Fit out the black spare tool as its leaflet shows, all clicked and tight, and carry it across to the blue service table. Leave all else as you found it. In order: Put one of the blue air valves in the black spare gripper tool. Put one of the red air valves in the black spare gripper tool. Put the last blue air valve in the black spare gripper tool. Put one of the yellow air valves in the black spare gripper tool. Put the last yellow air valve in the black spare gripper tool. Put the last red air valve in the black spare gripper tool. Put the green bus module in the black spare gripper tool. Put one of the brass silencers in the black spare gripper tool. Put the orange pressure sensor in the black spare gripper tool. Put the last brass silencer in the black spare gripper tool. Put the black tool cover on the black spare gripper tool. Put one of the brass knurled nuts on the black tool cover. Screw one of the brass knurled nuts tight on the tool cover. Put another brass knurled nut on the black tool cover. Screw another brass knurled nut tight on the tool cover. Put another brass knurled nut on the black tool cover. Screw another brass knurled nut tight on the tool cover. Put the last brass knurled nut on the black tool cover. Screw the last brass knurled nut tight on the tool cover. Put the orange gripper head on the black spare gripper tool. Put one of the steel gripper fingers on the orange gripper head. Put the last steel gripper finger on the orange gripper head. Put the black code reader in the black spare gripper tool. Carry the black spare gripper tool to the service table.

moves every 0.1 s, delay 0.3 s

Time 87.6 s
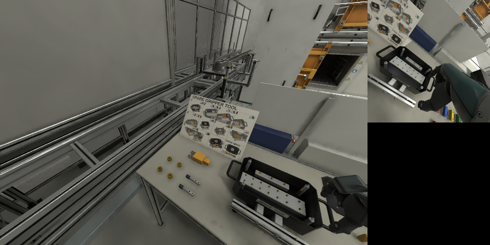C536 R595589279499600501554500584048t515504624i515590625m506544575r490540566l479539560e617551182 E530536

R559526470e479521470
R559527471e483518478
R557530472501501500500
R555534472
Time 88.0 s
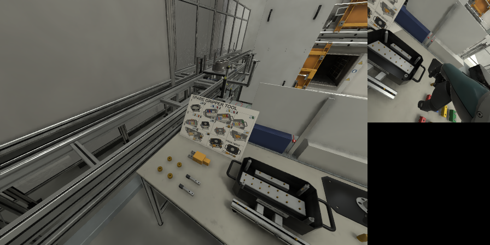C536 R620600267499600501555500584048t515504624i515590625m506544575r490540566l479539560e609563164 E530536

R547540475
R537545480e499500499
R522543488e502501503
R509534495
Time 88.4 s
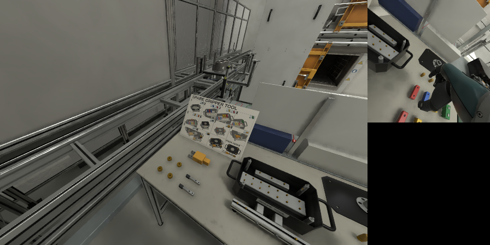C536 R644612255498600501556500583048t515504624i515590625m506544575r490540566l479539560e603568157 E530536

R500521499
R497510500
hold
R498500501
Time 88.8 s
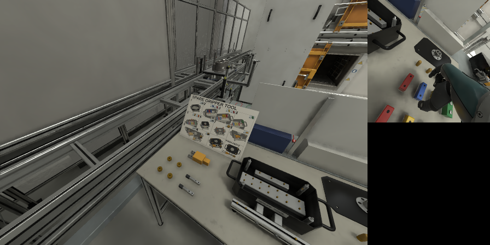C536 R655630250499600501556500583048t515504624i515590625m506544575r490540566l479539560e603568157 E530536

hold
hold
hold
hold
